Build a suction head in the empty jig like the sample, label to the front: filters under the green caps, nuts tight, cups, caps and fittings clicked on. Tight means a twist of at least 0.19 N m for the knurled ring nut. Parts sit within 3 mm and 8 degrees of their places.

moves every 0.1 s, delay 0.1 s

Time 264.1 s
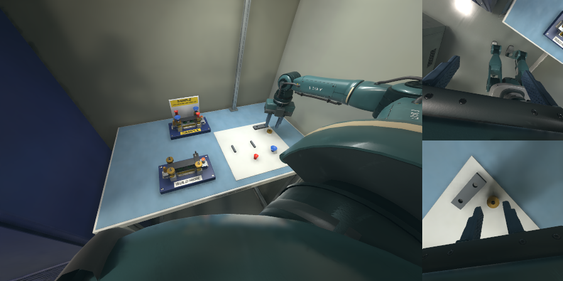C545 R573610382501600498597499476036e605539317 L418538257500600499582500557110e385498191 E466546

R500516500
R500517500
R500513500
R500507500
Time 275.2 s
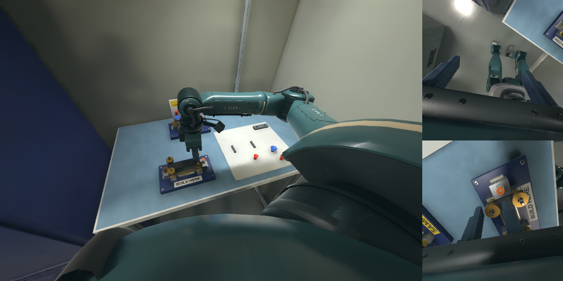C545 R487603334502600501524500403033e561555343 L418538257500600499582500557110e385498191 E466546

R500500500500442499500
R500500500500441499500
R500500500500441500500
R500500500500441500500e500494501
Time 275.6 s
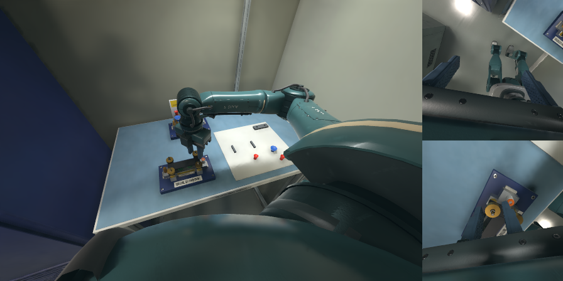C545 R487603334502600501591498458033e561553343 L418538257500600499582500557110e385498191 E466546

R500500500500442500500
R500500500500442500500
R500500500500441499500
R500500500500442499500
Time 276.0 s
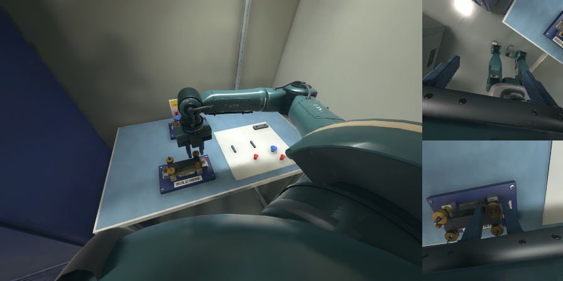C545 R487603334502600501589498545033e561551343 L418538257500600499582500557110e385498191 E466546

R500500500500450500467
R500500500500491500500
R500500500500535500500
R500500500500555500500e499500500
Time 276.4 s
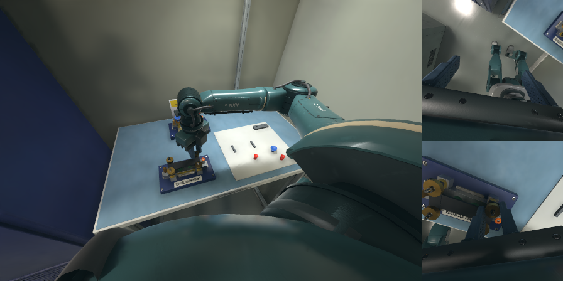C545 R487603334502600501567498574024e561551343 L418538257500600499582500557110e385498191 E466546

R500500500500559500500
R499500500500558500500
R499500500500558500500
R499500499500559501500
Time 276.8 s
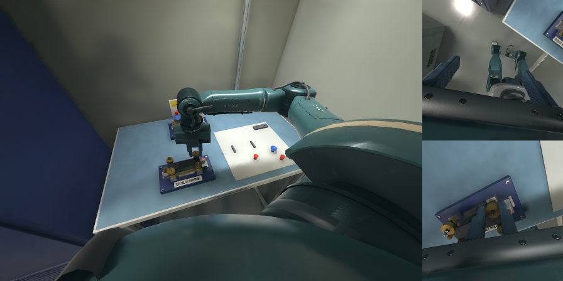C545 R487603334503600500600498495024e561552343 L418538257500600499582500557110e385498191 E466546

R499500499500558501500
R499500499500558501500
R499500499500559501500
R499500500500559501500
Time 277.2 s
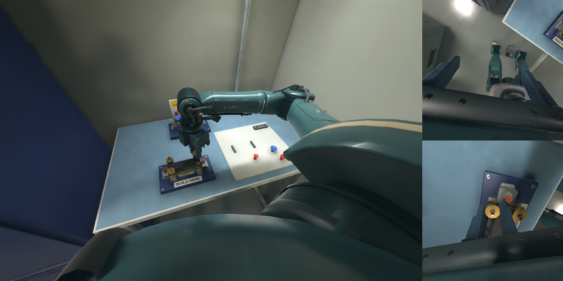C545 R487603334502600500558499419024e561554343 L418538257500600499582500557110e385498191 E466546

R499500500500558500500e500502500
R499500500501558500500
R499500500501559500500
R500500500501559500500
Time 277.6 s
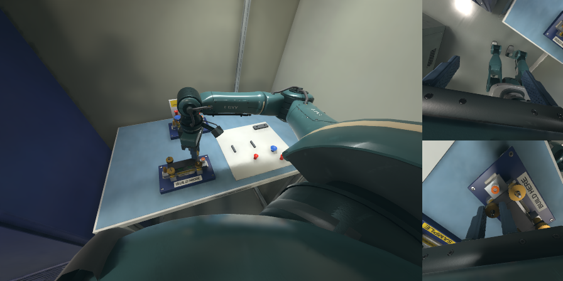C545 R487603334503600500473501404024e561555343 L418538257500600499582500557110e385498191 E466546

R500500500501558500500
R500500500501558500500
R500500500501559500500
R500500500501560500500
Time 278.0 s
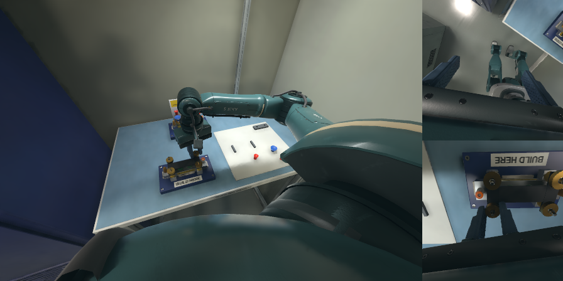C545 R487603334502600500408502460024e561558342 L418538257500600499582500557110e385498191 E466546

R500500500500559500500
R500500500500559500500
R500500500500559500500e500503499
R500500500500559500500
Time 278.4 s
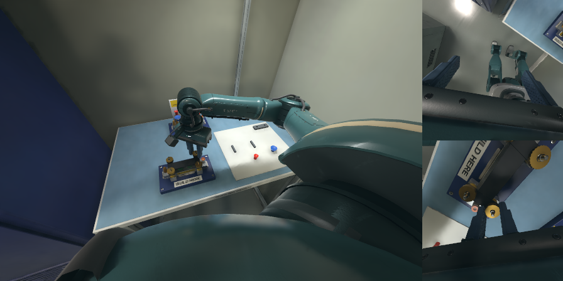C545 R487603334502600500412502547024e560561341 L418538257500600499582500557110e385498191 E466546

R500500500500555500500
R501500500500534500500
R501500500500512500500
hold
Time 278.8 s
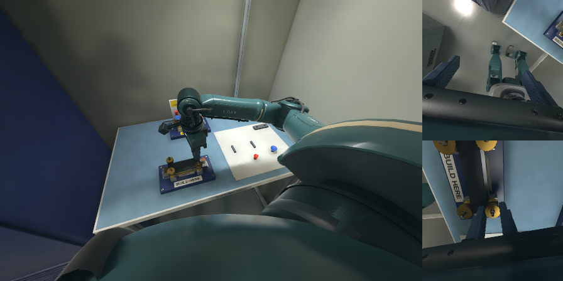C545 R487603334502600500457501590024e560562341 L418538257500600499582500557110e385498191 E466546

R500500500
R500500500500496500510
R500499500500475500509
R500499500500453500500
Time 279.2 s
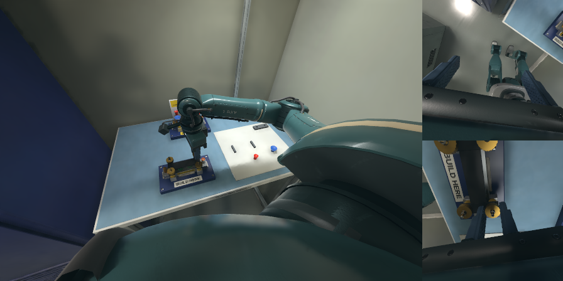C545 R487603334502600500451501587029e560562341 L418538257500600499582500557110e385498191 E466546

R500499500500443500500
R500500500500441500500
R500500500500442500500
R500500500500442500500
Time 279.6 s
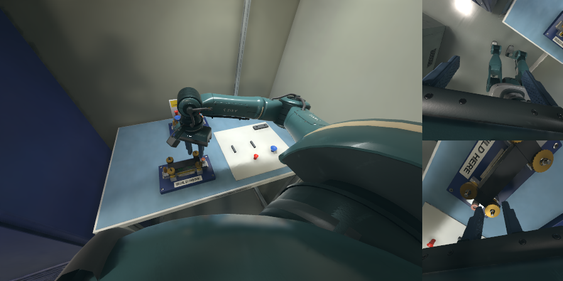C545 R487603334502600500402502520033e560560341 L418538257500600499582500557110e385498191 E466546

R500500500500442500500
R500500500500441500500
R500500500500442500500e501492502
R500500500500441500500
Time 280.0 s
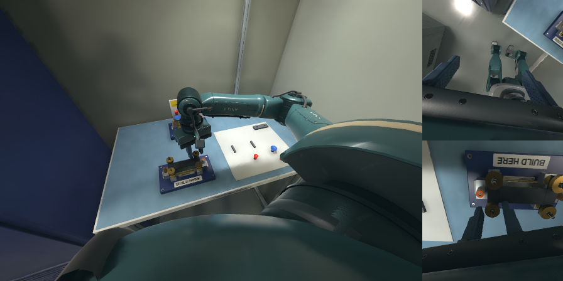C545 R487603334502600500423502436033e561558342 L418538257500600499582500557110e385498191 E466546

R500499500500441500500
R500500500500441500500
R500500500500442500500
R500500500500442500500
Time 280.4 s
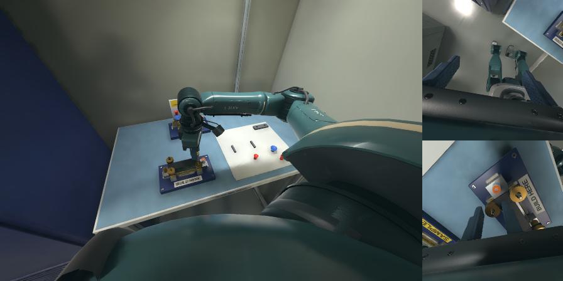C545 R487603334502600501502501400033e561555343 L418538257500600499582500557110e385498191 E466546

R499500500500441499500
R499500500500441499500
R500500500500441500500
R500500500499441500500
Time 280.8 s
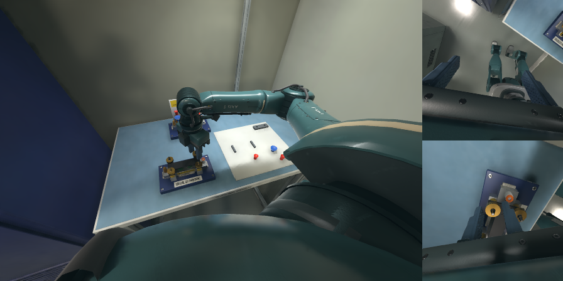C545 R487603334502600501579499439033e561554343 L418538257500600499582500557110e385498191 E466546

R500500500499441500500e500493501
R500500500500442500500
R500500500501442500500
R500500500500442500500
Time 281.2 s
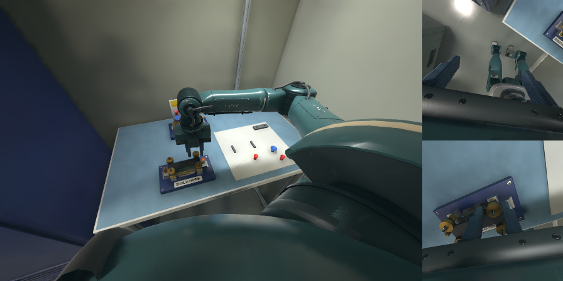C545 R487603334502600500597498524033e561551343 L418538257500600499582500557110e385498191 E466546

R500500500500442499500
R500500500500449500467
R500500500500490500500
R500500500500535500500
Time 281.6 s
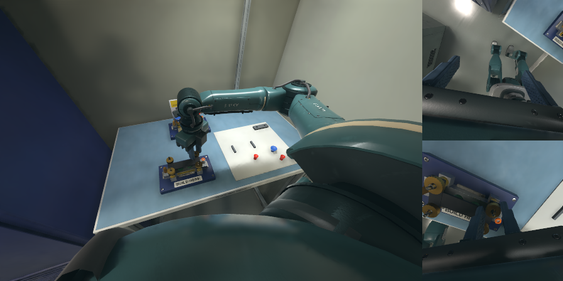C545 R487603334502600500555499584025e561550343 L418538257500600499582500557110e385498191 E466546

R500500499500556500500
R500500499500559500500
R500500499500559500500e500501500
R499500499500559500500
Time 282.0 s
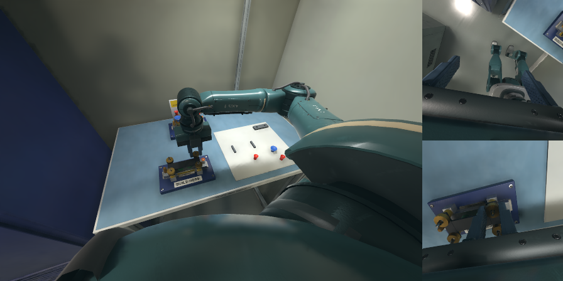C545 R487603334502600501598498518022e561552343 L418538257500600499582500557110e385498191 E466546

R499500499500559501500
R499500499500558501500
R499500499500558500500
R499500499500559501500
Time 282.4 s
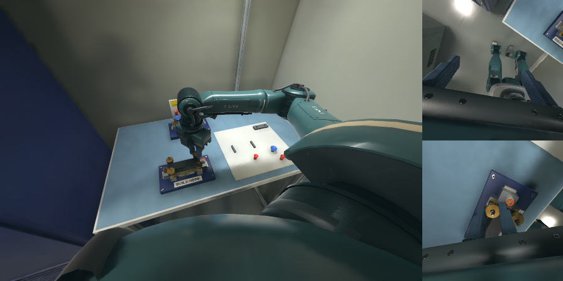C545 R487603334503600500575498434022e561553343 L418538257500600499582500557110e385498191 E466546

R499500499500558501500
R499500500500558500500
R499500500501559500500
R499500500501559500500e500502500
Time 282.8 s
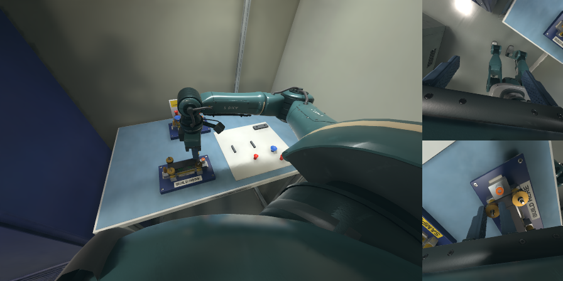C545 R487603334502600500496500400022e561555342 L418538257500600499582500557110e385498191 E466546

R499500500501559500500
R499500500501559500500
R499500500501558500500
R499500500501558500500
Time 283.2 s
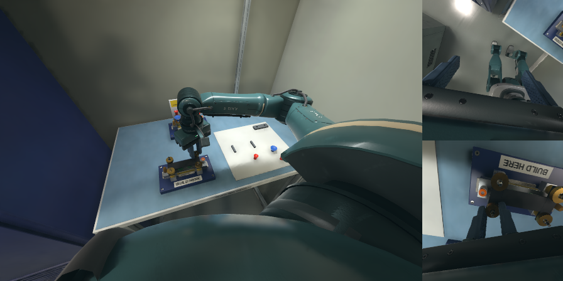C545 R487603334502600500419502441022e561557342 L418538257500600499582500557110e385498191 E466546

R500500500501559500500
R500500500501559500500
R500500500500559500500
R500500500500558501500
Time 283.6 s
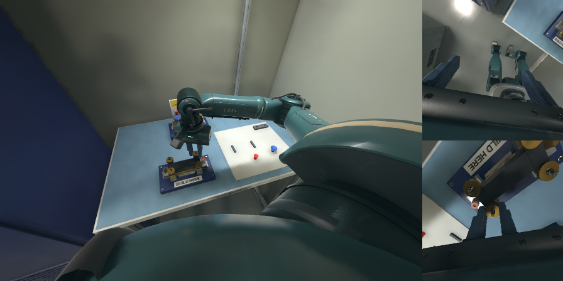C545 R487603334502600500404502526022e560560341 L418538257500600499582500557110e385498191 E466546

R500500500501559500500e500503499
R500500500500555500500
R500500500500534500500
R500500500500511500500
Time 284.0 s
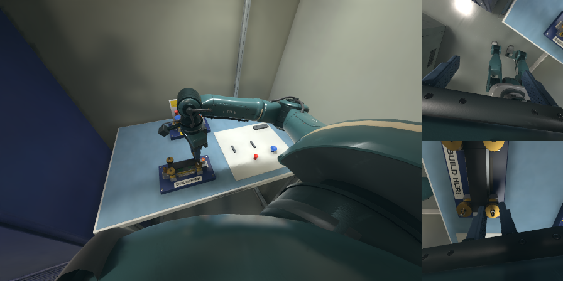C545 R487603334502600500454501589022e560562341 L418538257500600499582500557110e385498191 E466546

hold
hold
R500500500500475500511
R500499500500450500500
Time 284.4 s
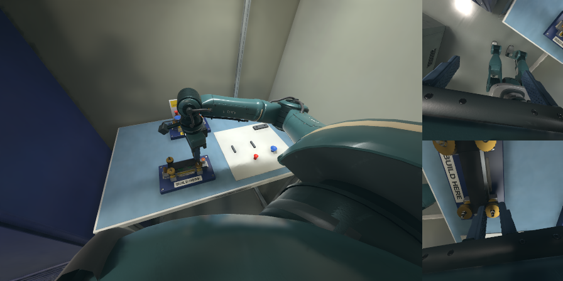C545 R487603334502600500453501588022e560562341 L418538257500600499582500557110e385498191 E466546

R500499500500442500500
R500500500500441500500
R500500500500441500500
R500500500500441500500
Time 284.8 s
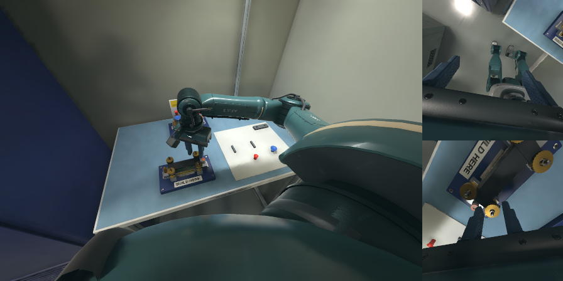C545 R487603334502600500402502520033e560560341 L418538257500600499582500557110e385498191 E466546

R500500500500441500500
R500500500500442500500
R500499500500441500500
R500500500500441500500
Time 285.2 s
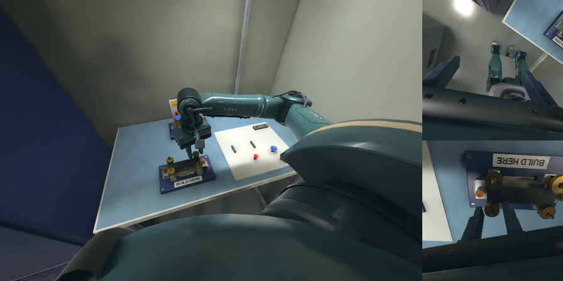C545 R487603334502600501423502436033e561558342 L418538257500600499582500557110e385498191 E466546

R500500500500441500500
R500500500500442500500e500492502
R500500500500441499500
R500499501500442499500
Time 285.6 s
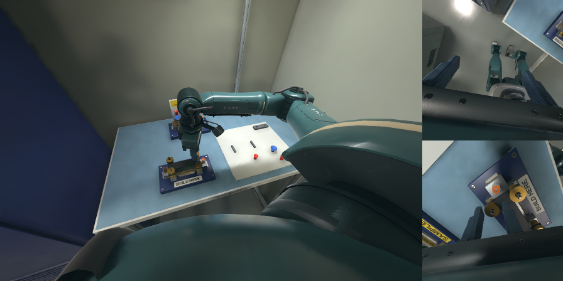C545 R487603334502600501502501400033e561555343 L418538257500600499582500557110e385498191 E466546

R500500500500441500500
R500500500499441500500
R500500500499442500500
R500500500500441500500
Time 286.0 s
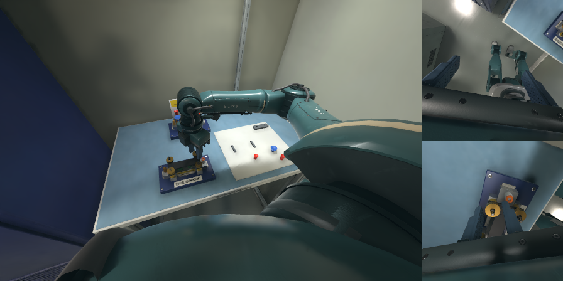C545 R487603334502600500580498440033e561553343 L418538257500600499582500557110e385498191 E466546

R500500500500441500500
R500500500500441500500
R500500500500442500500
R500500500500441500500e500493501
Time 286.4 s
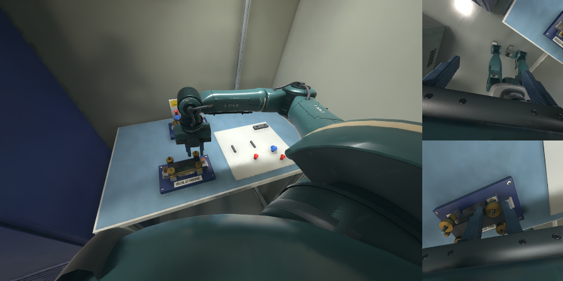C545 R487603334502600500597498525033e561552343 L418538257500600499582500557110e385498191 E466546

R500500500500442500500
R500500500500449500467
R500500500500491500500
R500500500500536500500
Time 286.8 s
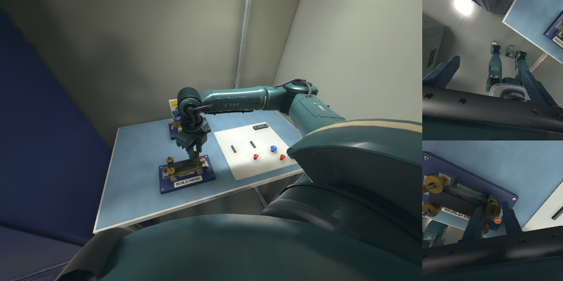C545 R487603334502600500554499584027e561550344 L418538257500600499582500557110e385498191 E466546

R500500499500555500500
R500500499500558500500
R500500499500559500500
R499500499500559500500
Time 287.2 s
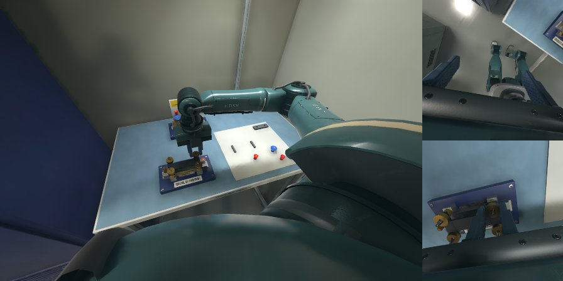C545 R487603334502600500598498518024e561551343 L418538257500600499582500557110e385498191 E466546

R499500499500559500500
R499500499500558500500e499501500
R499500499500558500500
R499500499500559501500
